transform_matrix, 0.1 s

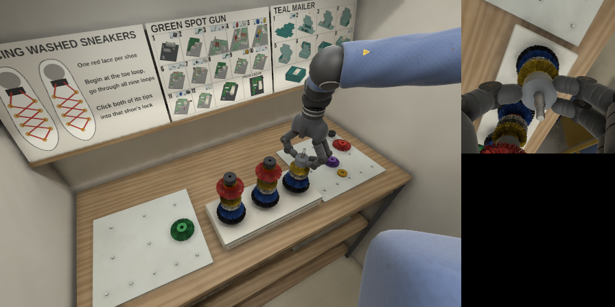R 642 -1 996, -2 -1 -100, -55 -84 2, 34, tips 0 -30 159, 15 26 160, -15 27 160. Base. Camera 65 141 1542, 72 13 -68, 15 -99 -2
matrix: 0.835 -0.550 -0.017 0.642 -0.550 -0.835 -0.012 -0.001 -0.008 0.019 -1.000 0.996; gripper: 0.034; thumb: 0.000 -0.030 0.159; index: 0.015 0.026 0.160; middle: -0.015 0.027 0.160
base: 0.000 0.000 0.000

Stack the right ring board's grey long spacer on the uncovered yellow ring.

matrix: 0.835 -0.550 -0.016 0.642 -0.550 -0.835 -0.010 -0.001 -0.008 0.017 -1.000 0.990; gripper: 0.019; thumb: 0.000 -0.024 0.157; index: 0.015 0.020 0.158; middle: -0.015 0.022 0.158
